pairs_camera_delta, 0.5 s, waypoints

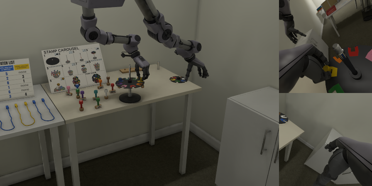R 329 -97 1744, -1 91 41, 87 -19 46, 96, tips 15 -12 123, 26 105 124, 5 106 125, -16 106 122, -40 102 103. L 13 -98 1863, 1 92 39, -77 -24 59, 18, tips 15 -31 124, 22 -62 126, 5 -64 125, -12 -42 58, -28 -39 53. Base. Camera 1608, 1 -91 -41

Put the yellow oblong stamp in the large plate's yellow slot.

R: position x=+0 y=+0 z=+0 | L: position x=-7 y=+8 z=+2 rotation rx=+0.0 ry=+0.0 rz=+0.1 grip=+2 thumb thumb_x=+0 thumb_y=+1 thumb_z=+0 index index_x=+0 index_y=-1 index_z=+0 middle middle_x=+0 middle_y=-1 middle_z=+0 ring ring_x=+0 ring_y=+0 ring_z=+0 little little_x=+0 little_y=+0 little_z=-1 | base forward=+0 left=+0 turn_left=+0.0
